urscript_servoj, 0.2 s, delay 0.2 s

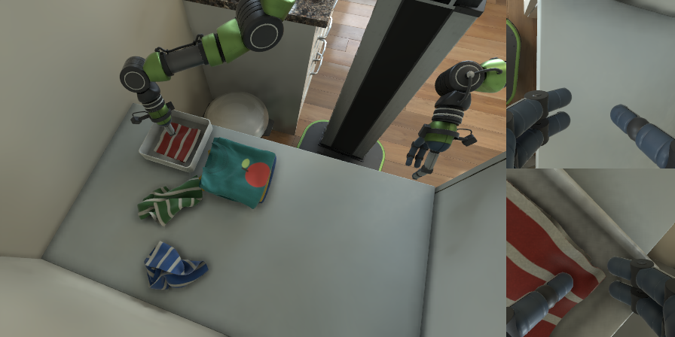R joints 51 23 61 23 -90 73, 410 -619 50, -16 -23 -96, -56 -78 28, 30, tips 0 -24 146, 12 23 147, -12 23 147. L joints -65 -43 124 -66 -71 -89, 283 147 127, 42 6 -91, 90 14 42, 34, tips 0 26 145, 12 -25 147, -12 -25 147. Torso joints 768. Base. Camera 709 -109 831, -32 -20 -93, -43 90 -5
servoj([0.8912, 0.3958, 1.0682, 0.4039, -1.5727, 1.2806]) # right
rq_move(195) # right
set_thumb([0.000, -0.024, 0.146]) # right
set_index([0.012, 0.023, 0.147]) # right
set_middle([-0.012, 0.023, 0.147]) # right
servoj([-1.1306, -0.7420, 2.1616, -1.1598, -1.2466, -1.5505]) # left
rq_move(187) # left
set_thumb([0.000, 0.026, 0.145]) # left
set_index([0.012, -0.025, 0.147]) # left
set_middle([-0.012, -0.025, 0.147]) # left
set_torso([0.768])
set_base([0.000, 0.000, 0.0000])

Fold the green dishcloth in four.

servoj([0.8982, 0.3801, 1.2059, 0.4052, -1.6881, 1.3230]) # right
set_index([0.012, 0.022, 0.147]) # right
set_middle([-0.012, 0.022, 0.147]) # right
